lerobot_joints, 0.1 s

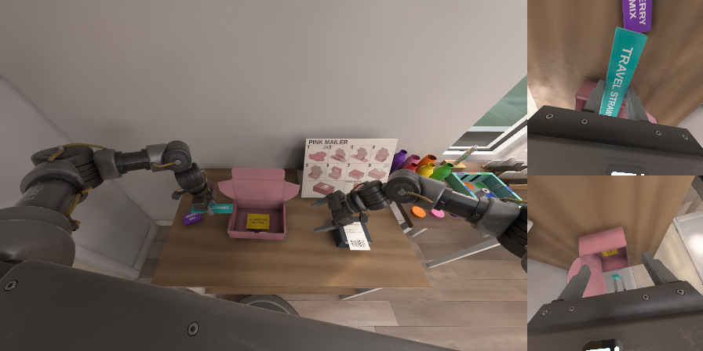R joints 66 43 -90 102 -46 9 47, 461 -129 168, -8 66 -74, -99 -12 1, 91. L joints 67 47 -90 105 -72 -16 64, 455 291 121, 2 -12 -99, 98 17 0, 35. Torso joints 878. Base. Camera 125 15 770, 64 11 -76, 17 -99 0
{"right_j1.pos": 66.1, "right_j2.pos": 43.3, "right_j3.pos": -89.9, "right_j4.pos": 102.2, "right_j5.pos": -46.3, "right_j6.pos": 8.8, "right_j7.pos": 46.6, "right_grip.pos": 82, "left_j1.pos": 67.5, "left_j2.pos": 47.2, "left_j3.pos": -89.5, "left_j4.pos": 105.4, "left_j5.pos": -71.6, "left_j6.pos": -15.9, "left_j7.pos": 64.1, "left_grip.pos": 32, "t1.pos": 878.0, "forward.pos": 0.0, "left.pos": 0.0, "turn_left.pos": 0.0}

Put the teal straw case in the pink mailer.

{"right_j1.pos": 66.1, "right_j2.pos": 43.3, "right_j3.pos": -89.8, "right_j4.pos": 102.3, "right_j5.pos": -46.2, "right_j6.pos": 8.6, "right_j7.pos": 46.7, "right_grip.pos": 82, "left_j1.pos": 70.8, "left_j2.pos": 37.7, "left_j3.pos": -94.4, "left_j4.pos": 104.6, "left_j5.pos": -71.0, "left_j6.pos": -16.9, "left_j7.pos": 72.3, "left_grip.pos": 28, "t1.pos": 878.2, "forward.pos": 0.0, "left.pos": 0.0, "turn_left.pos": 0.0}
